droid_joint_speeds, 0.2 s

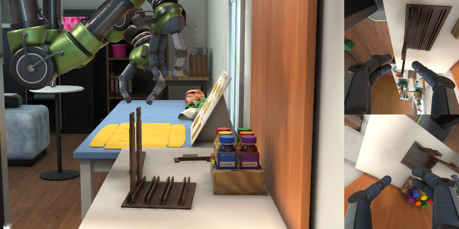R joints -5 1 134 -36 -108 -140, 438 -251 332, 0 1 -100, -57 82 0, 41, tips 0 -30 145, 12 28 147, -12 29 146. L joints -37 -10 126 1 -76 -141, 355 -57 249, -16 -41 -90, 98 -14 -11, 40, tips 0 29 145, 12 -28 146, -12 -28 147. Torso joints 773. Base. Camera 475 -1487 425, -2 99 -15, 100 2 0

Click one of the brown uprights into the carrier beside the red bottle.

[0.00, 0.00, 0.00, 0.00, 0.00, 0.00, 0.67, 0.000, 0.000, 0.000, 0.000, 0.000, 0.000, 0.000, 0.000, 0.000, -0.01, -0.05, -0.13, -0.03, 0.17, 0.05, 0.75, 0.000, -0.005, 0.000, 0.000, 0.005, 0.000, 0.000, 0.005, 0.000, 0.000, 0.000, 0.000, 0.00]
